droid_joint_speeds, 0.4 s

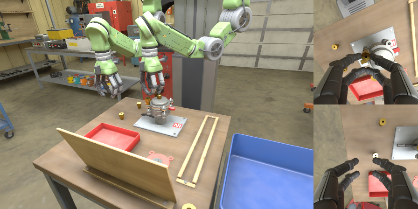R joints 3 -14 48 84 105 165 12, 452 -216 946, 0 0 -100, 0 100 0, 32, tips 18 -24 146, 18 24 147, -18 24 146, -18 -24 146. L joints -37 -11 51 79 105 164 30, 394 -38 957, 1 0 -100, 39 92 0, 17, tips 19 16 146, 18 -17 146, -18 -6 143, -18 6 143. Torso joints 780. Base. Camera 975 296 1251, -78 -42 -47, -45 89 -5

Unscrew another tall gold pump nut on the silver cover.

[0.00, 0.00, 0.00, 0.00, 0.00, 0.00, 0.00, 0.74, 0.000, 0.000, 0.000, 0.000, 0.000, 0.000, 0.000, 0.000, 0.000, 0.000, 0.000, 0.000, -0.09, -0.22, 0.41, -0.32, 0.37, -0.40, -1.65, 0.82, 0.000, 0.015, 0.003, 0.000, -0.023, 0.004, 0.000, -0.013, 0.004, 0.000, 0.013, 0.004, 0.000, 0.000, 0.000, 0.000]
